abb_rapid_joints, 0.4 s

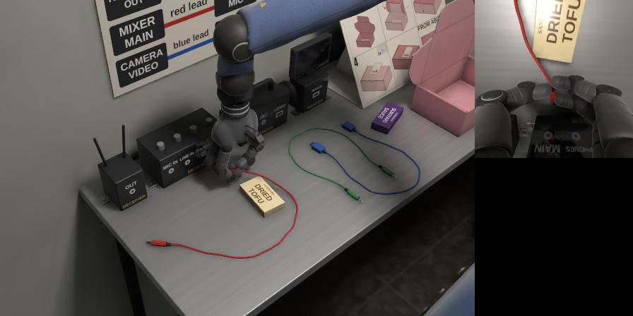R joints 100 17 -115 96 -67 7 69, 765 3 17, 0 0 -100, -17 99 0, 1, tips 0 -15 159, 15 4 161, -15 12 160. Torso joints 704. Base. Camera -38 434 903, 64 -35 -68, -48 -88 0
MoveAbsJ [99.6,17.1,-114.6,95.9,-67.3,6.7,68.6], vmax, fine, tool0;
g_MoveTo 0.7;
Set_thumb [0.0,-15.2,159.4];
Set_index [15.2,3.9,160.6];
Set_middle [-15.2,12.2,160.2];
Set_torso [704.2];
Set_base [0.0,0.0,0.0];

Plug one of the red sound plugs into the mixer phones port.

MoveAbsJ [99.0,16.9,-115.1,95.4,-66.7,6.4,68.0], vmax, fine, tool0;
g_MoveTo 0.0;
Set_thumb [0.0,-5.9,154.1];
Set_index [15.2,-3.2,156.0];
Set_middle [-15.2,3.4,156.1];
Set_base [0.0,0.1,0.0];
